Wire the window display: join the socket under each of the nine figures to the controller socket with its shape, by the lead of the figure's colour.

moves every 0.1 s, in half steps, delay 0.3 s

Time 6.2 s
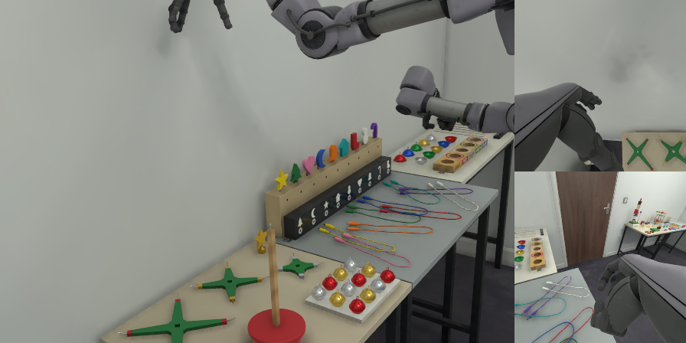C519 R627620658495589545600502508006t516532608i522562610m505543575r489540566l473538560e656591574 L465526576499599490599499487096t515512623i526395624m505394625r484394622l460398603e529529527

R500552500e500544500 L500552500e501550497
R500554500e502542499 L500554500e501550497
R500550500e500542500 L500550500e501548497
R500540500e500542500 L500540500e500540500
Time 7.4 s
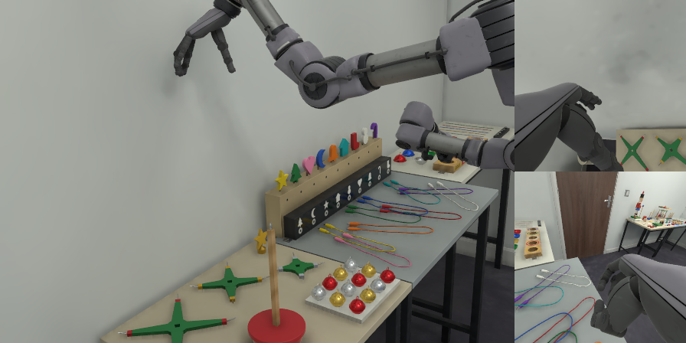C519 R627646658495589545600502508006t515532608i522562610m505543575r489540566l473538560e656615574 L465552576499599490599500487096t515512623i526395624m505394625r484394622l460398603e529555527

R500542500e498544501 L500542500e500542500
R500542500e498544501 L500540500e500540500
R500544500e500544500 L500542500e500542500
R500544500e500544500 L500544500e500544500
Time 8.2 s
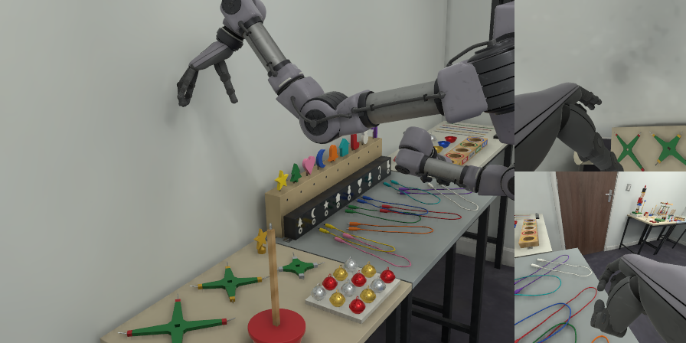C519 R627664658495589545600502508006t515532608i522562610m505543575r489540566l473538560e656633574 L465570576499599489599499487096t515512623i526395624m505394625r484394622l460398603e529573527

hold
hold
hold
hold
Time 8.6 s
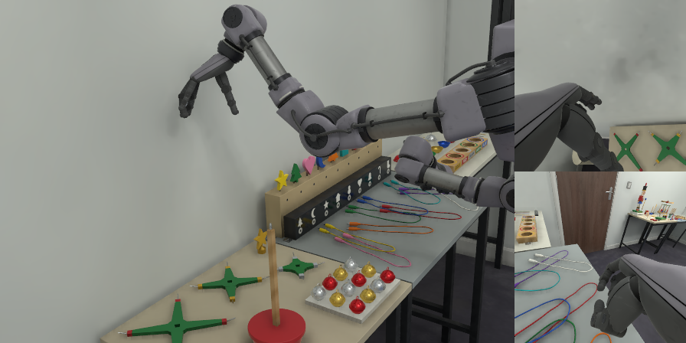C519 R627670658495589545600502508006t515532608i522562610m505543575r489540566l473538560e656641574 L465576576499599490599499487096t515512623i526395624m505394625r484394622l460398603e528579527

hold
B502501504
B509504517
B517508535
B526512552
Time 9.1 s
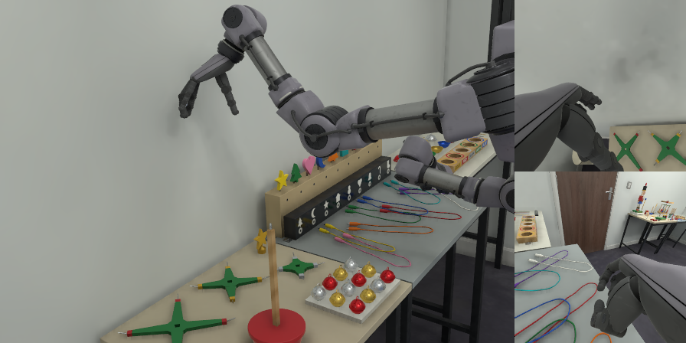C519 R627670658495589545600502508006t516532608i522562610m505543575r489540566l473538560e656641574 L465576576499599490599499487096t515512623i526395624m505394625r484394622l460398603e529579527

B531515563
B533517567
B532516565
B527513556
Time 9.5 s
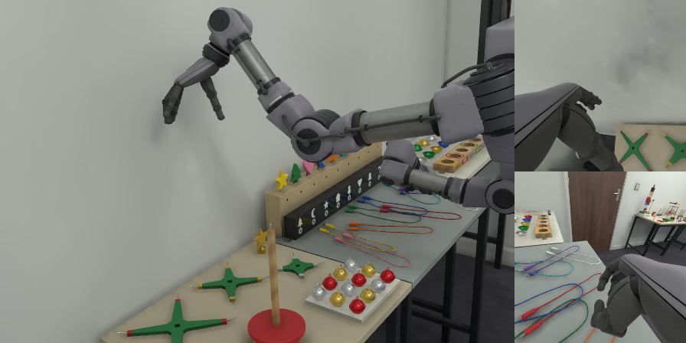C519 R609670658491589544599502516006t516532608i522562610m505543575r489540566l473538560e644641577 L454576563500599490600500495096t515512623i526395624m505394625r484394622l460398603e521579519

B520510542
B512506524
hold
hold
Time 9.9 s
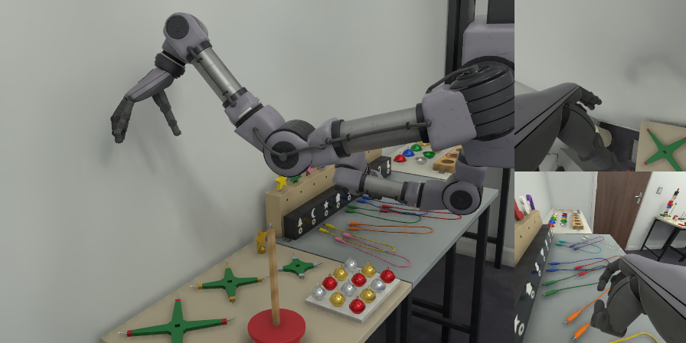C519 R568670653483589542594502534006t516532608i522562610m505543575r489540566l473538560e618641580 L433576531502599490599500513096t515512623i526395624m505394625r484394622l460398603e508579500

hold
hold
hold
hold
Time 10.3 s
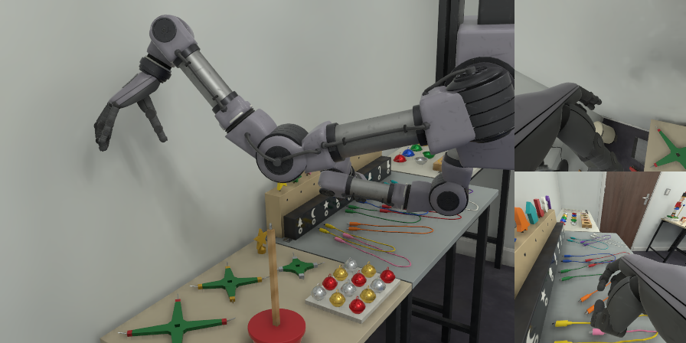C519 R559670651482589541593501538006t516532608i522562610m505543575r489540566l473538560e612641580 L430576523502599490598499518096t515512623i526395624m505394625r484394622l460398603e506579495

hold
hold
R496514502
R492528506
